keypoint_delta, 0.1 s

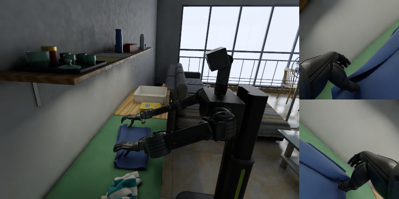R -182 676 1219, -57 82 0, -82 -57 1, 57, tips 13 4 105, 17 74 105, 3 74 106, -11 75 102, -23 74 92. L -168 677 863, -56 83 8, 82 56 -13, 57, tips 12 -5 105, 18 -74 106, 3 -74 105, -11 -74 102, -23 -75 92. Base. Camera 1500, 1 35 94, 100 -2 0

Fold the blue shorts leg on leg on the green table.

R488503501503503500496497500i500500500m500500500r500500500l500502500 L488504504494497501502501499t500500500i500500500m500500500r500500500l500498500 B500500500
